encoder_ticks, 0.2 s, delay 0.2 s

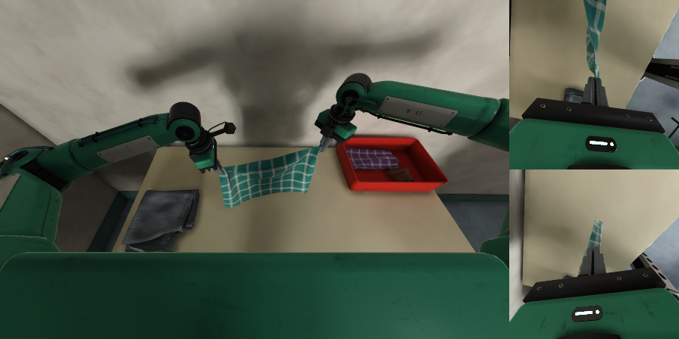R joints 91 52 -96 109 -87 83 110, 549 -243 360, -3 7 -100, -80 -60 -2, 2. L joints 66 44 -70 125 78 -89 -4, 460 118 346, 3 -22 -98, -99 -15 0, 2. Torso joints 836. Base. Head 0 54. Camera 129 0 817, 58 0 -82, 0 -100 0
3086,2644,961,3289,1053,2991,3295,2,2796,2544,1252,3470,2938,1031,1998,2,836,0,0,2048,2048,2668

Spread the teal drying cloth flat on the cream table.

3072,2676,962,3311,1051,2977,3454,2,2823,2514,1244,3393,2951,999,1923,3,836,0,0,2048,2047,2668
